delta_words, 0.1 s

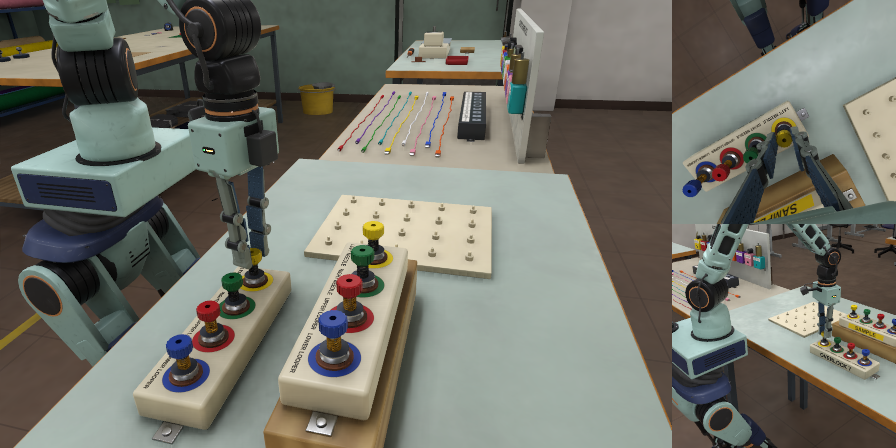R -129 324 574, 0 100 0, 50 0 87, 25. Base. Camera 1277, -2 46 89, 100 3 0

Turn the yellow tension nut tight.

R right 2 near 1 tipnear 1 cw 27 close 3 B500500500
